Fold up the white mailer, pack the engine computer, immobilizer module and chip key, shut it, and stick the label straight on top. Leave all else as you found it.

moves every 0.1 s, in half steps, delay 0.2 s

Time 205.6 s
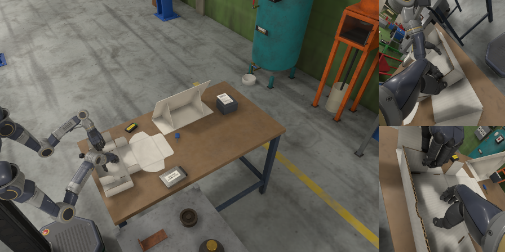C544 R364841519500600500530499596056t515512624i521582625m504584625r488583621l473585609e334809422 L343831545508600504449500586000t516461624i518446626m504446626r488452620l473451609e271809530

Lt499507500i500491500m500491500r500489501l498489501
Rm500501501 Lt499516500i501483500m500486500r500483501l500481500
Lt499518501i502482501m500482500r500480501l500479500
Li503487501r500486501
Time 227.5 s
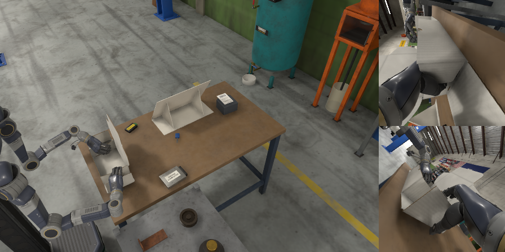C544 R388829483507568573466433566096t515488623i521604625m504607626r488606621l472605602e325811407 L355840548564570531451507587000t516459623i521445625m504446624r487448620l473447609e253815510

R488504517
R491484511504500502500
R495466507509500505500
R495454507513500508500e505500495
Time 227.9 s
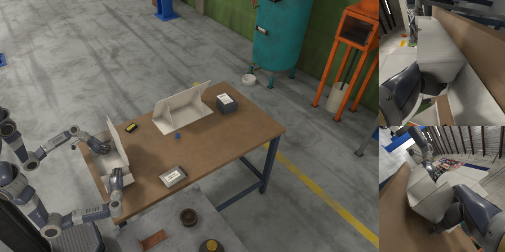C544 R386832486507568573466433566096t515488623i521604625m504607626r488606621l472605602e323812408 L355840548564570531451507587000t516459623i521445625m504446624r487448620l473447609e253815510

R492448513515500510500
R487452521515500508500
R482458528513500506500
R478466536509500505500
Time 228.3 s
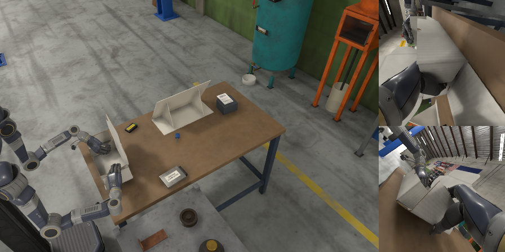C544 R385822488503561579470425559096t515487623i521604625m504607626r488606621l472605602e323812408 L355840548564570530451507587000t516459623i521445625m504446624r488448620l473447608e253815510

R475472541t501502501
R473480543504500502500t501503501
R475490541502500500500t501508503i500496501m500496500r500495500l500497502
R483502526t501503501i500488501m500488500r500488500l501491505
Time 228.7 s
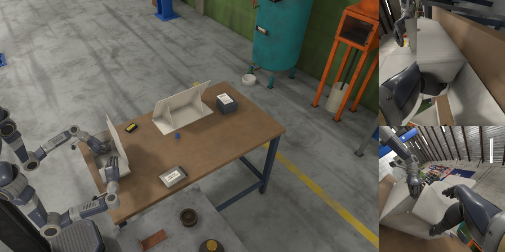C544 R380815496501556583472421555096t514485622i521604625m504607626r488606621l472605602e321813409 L355840548565570530451508587000t516459623i521445625m504446624r488448620l473447608e253815510

R493512509i500490500r500488500
R498516500i500493499m500489500r500488500l501491504
R500516496i500492499m500488500r500488500l500491503
R500516496498500500500i500489500m500488500r500488500l500490502
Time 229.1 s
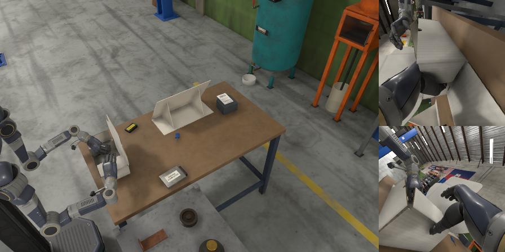C544 R378816500501556583472421554091t514488623i521592626m504595626r488594621l472596607e320813410 L355840548564570531451507587000t516459623i521445625m504446624r487448620l473447609e253815510

R500514498493500495500i500489500m500489500r500495500l500493501
R498512500483500490500t501514503i500501500m500502499l500498500
R498512502475500487500i500504500r500502500
R495510505472500484500t501516502i500500499m500501500r500497500l500497500
